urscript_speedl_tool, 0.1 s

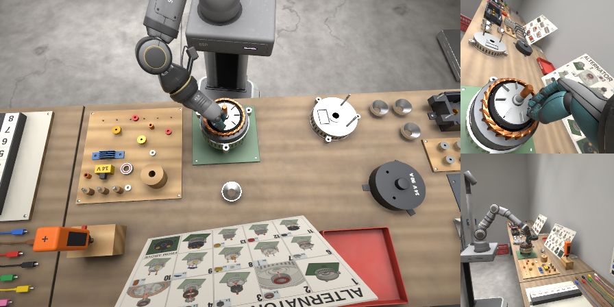R -29 549 288, 14 99 5, 76 -8 -65, 3, tips 13 31 104, 20 46 106, 6 46 105. Base. Camera 674, 1 94 35, 100 -1 0

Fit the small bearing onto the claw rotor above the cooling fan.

speedl(in_tool([0.000, 0.000, 0.000, 0.00, 0.00, 0.00]), a=5)
rq_move(212)
set_thumb([0.000, 0.000, 0.000])
set_index([0.000, 0.000, 0.000])
set_middle([0.000, 0.000, 0.000])
set_base([0.000, 0.000, 0.00])
